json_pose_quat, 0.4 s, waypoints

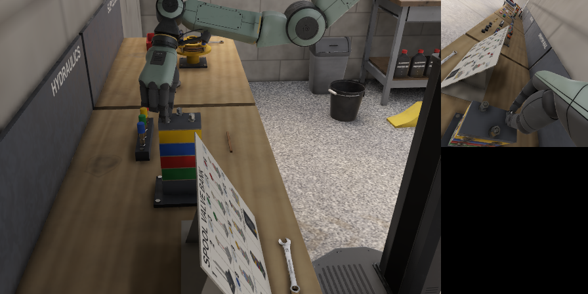R 725 68 258, 0 0 -100, 31 95 0, 0, tips 20 44 149, 21 71 150, 8 52 88, -13 48 79. Base. Camera 676 1061 733, -8 -86 -50, -100 9 1
{"arm": {"position": [0.725, 0.068, 0.258], "rotation": [0.002, 0.158, 0.987, 0.000], "gripper": 0.000, "thumb": [0.020, 0.044, 0.149], "index": [0.021, 0.071, 0.150], "middle": [0.008, 0.052, 0.088], "ring": [-0.013, 0.048, 0.079]}, "base": [0.000, 0.000, 0.000]}

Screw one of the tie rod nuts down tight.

{"arm": {"position": [0.725, 0.069, 0.255], "rotation": [0.000, 0.290, 0.957, 0.002], "thumb": [0.025, 0.083, 0.130], "index": [0.029, 0.033, 0.130], "middle": [0.008, 0.053, 0.081], "ring": [-0.013, 0.048, 0.073]}}
